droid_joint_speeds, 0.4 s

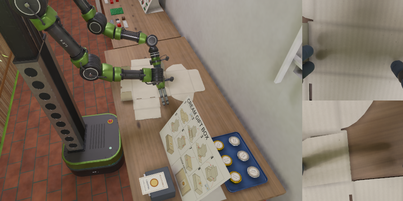R joints -3 15 62 41 -67 76, 585 -133 28, 22 -4 -98, -2 -100 3, 126, tips 0 -74 146, 12 74 147, -12 74 147. L joints -12 18 58 42 -65 83, 584 49 37, 17 0 -99, -2 -100 0, 100, tips 0 59 146, 12 -57 147, -12 -58 147. Torso joints 757. Base. Camera 427 -1092 1052, 5 67 -74, 99 -12 -4

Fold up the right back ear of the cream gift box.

[0.02, -0.11, 0.62, -0.11, -0.43, 0.33, 0.11, 0.000, 0.001, -0.002, 0.000, -0.040, -0.001, 0.000, -0.040, -0.001, -0.14, -0.28, 0.41, -0.06, -0.07, 0.26, 0.21, 0.000, 0.000, 0.000, 0.000, 0.000, 0.000, 0.000, 0.000, 0.000, 0.001, 0.000, 0.000, 0.002]
